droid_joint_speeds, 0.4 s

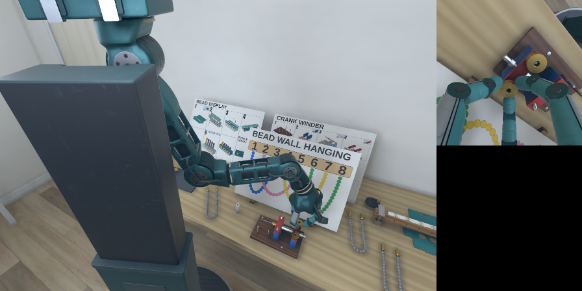R joints 87 15 85 -11 -61 -163, 86 -454 83, -1 0 -100, 20 98 -1, 22, tips 0 -19 153, 16 9 153, -18 10 153. Torso joints 840. Base. Camera -426 -240 738, 83 10 -56, 10 -99 -3

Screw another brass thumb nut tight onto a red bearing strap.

[-0.22, 0.17, -0.26, -0.95, -0.55, 1.72, 0.97, 0.000, 0.012, -0.007, -0.014, -0.009, -0.010, 0.017, -0.009, -0.012, 0.000, 0.000, 0.000, 0.000]
